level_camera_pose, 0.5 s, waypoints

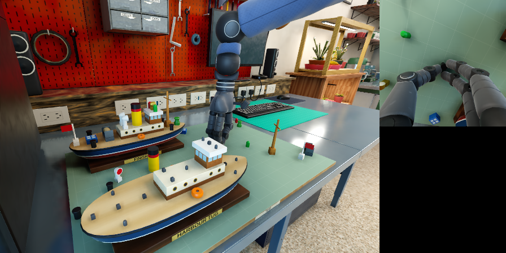R 116 285 594, -1 100 -8, -63 -6 -77, 3, tips 0 -14 176, 15 16 178, -15 6 176. Camera 1174, 1 36 93, 100 -3 0
R529571399499600492437494423003t500500500i500500500m500500500

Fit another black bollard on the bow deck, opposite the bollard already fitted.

R530562397499600492438493422000t500504498i500494498
